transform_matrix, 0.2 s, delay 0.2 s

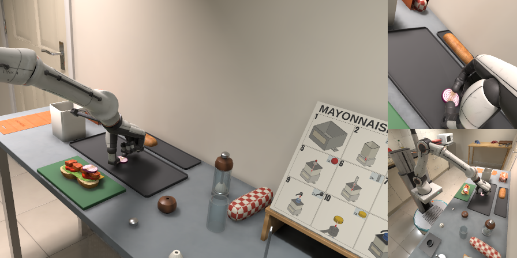R 664 298 7, 0 -1 -100, 87 50 0, 12, tips 24 42 155, 25 90 156, 9 62 100, -14 58 90, -30 56 80. Base. Camera 176 -710 632, 57 72 -40, 80 -59 8
matrix: -0.495 0.869 0.002 0.664 0.869 0.495 -0.007 0.298 -0.007 -0.002 -1.000 0.007; gripper: 0.012; thumb: 0.024 0.042 0.155; index: 0.025 0.090 0.156; middle: 0.009 0.062 0.100; ring: -0.014 0.058 0.090; little: -0.030 0.056 0.080
base: 0.000 0.000 0.000

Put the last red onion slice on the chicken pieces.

matrix: -0.495 0.869 0.001 0.665 0.869 0.495 -0.007 0.297 -0.006 -0.002 -1.000 0.016; gripper: 0.009; thumb: 0.024 0.044 0.155; index: 0.025 0.088 0.156; middle: 0.009 0.062 0.101; ring: -0.014 0.058 0.089; little: -0.029 0.056 0.080
